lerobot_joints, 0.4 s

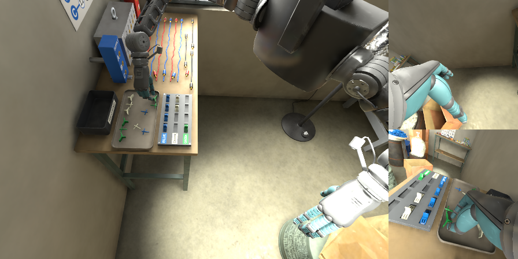R joints 107 70 -125 103 119 -40 -24, 509 -296 31, -17 15 -97, 74 67 -3, 6, tips 15 32 125, 16 62 125, 7 43 74, -10 40 66. L joints -11 70 33 133 69 -87 30, 424 393 187, 0 0 -100, -100 0 0, 96, tips 15 12 123, 21 -106 124, 4 -106 125, -13 -107 122. Torso joints 260. Camera 731 234 700, -35 -36 -87, -78 62 5
{"right_j1.pos": 107.3, "right_j2.pos": 70.4, "right_j3.pos": -124.9, "right_j4.pos": 102.5, "right_j5.pos": 119.1, "right_j6.pos": -40.2, "right_j7.pos": -23.9, "right_grip.pos": 6, "right_thumb_x.pos": 14.8, "right_thumb_y.pos": 31.7, "right_thumb_z.pos": 124.6, "right_index_x.pos": 15.6, "right_index_y.pos": 61.7, "right_index_z.pos": 125.4, "right_middle_x.pos": 6.6, "right_middle_y.pos": 43.3, "right_middle_z.pos": 73.8, "right_ring_x.pos": -9.9, "right_ring_y.pos": 40.0, "right_ring_z.pos": 66.0, "left_j1.pos": -11.3, "left_j2.pos": 70.1, "left_j3.pos": 33.0, "left_j4.pos": 132.6, "left_j5.pos": 68.9, "left_j6.pos": -86.7, "left_j7.pos": 30.0, "left_grip.pos": 100, "left_thumb_x.pos": 15.0, "left_thumb_y.pos": 12.0, "left_thumb_z.pos": 123.1, "left_index_x.pos": 21.1, "left_index_y.pos": -105.6, "left_index_z.pos": 124.2, "left_middle_x.pos": 4.0, "left_middle_y.pos": -106.2, "left_middle_z.pos": 125.3, "left_ring_x.pos": -12.6, "left_ring_y.pos": -106.9, "left_ring_z.pos": 121.5, "t1.pos": 260.1}

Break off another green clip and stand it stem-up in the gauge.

{"right_j1.pos": 102.5, "right_j2.pos": 70.4, "right_j3.pos": -121.5, "right_j4.pos": 102.1, "right_j5.pos": 117.2, "right_j6.pos": -39.1, "right_j7.pos": -23.8, "right_grip.pos": 6, "right_thumb_x.pos": 14.8, "right_thumb_y.pos": 31.9, "right_thumb_z.pos": 124.6, "right_index_x.pos": 15.5, "right_index_y.pos": 61.4, "right_index_z.pos": 125.3, "right_middle_x.pos": 5.8, "right_middle_y.pos": 43.3, "right_middle_z.pos": 73.5, "right_ring_x.pos": -9.9, "right_ring_y.pos": 40.0, "right_ring_z.pos": 65.5, "left_j1.pos": -11.5, "left_j2.pos": 69.8, "left_j3.pos": 33.0, "left_j4.pos": 132.6, "left_j5.pos": 68.6, "left_j6.pos": -86.7, "left_j7.pos": 29.9, "left_grip.pos": 100, "left_thumb_x.pos": 15.0, "left_thumb_y.pos": 12.0, "left_thumb_z.pos": 123.1, "left_index_x.pos": 21.1, "left_index_y.pos": -105.6, "left_index_z.pos": 124.2, "left_middle_x.pos": 4.0, "left_middle_y.pos": -106.2, "left_middle_z.pos": 125.3, "left_ring_x.pos": -12.6, "left_ring_y.pos": -106.9, "left_ring_z.pos": 121.5, "t1.pos": 261.9}
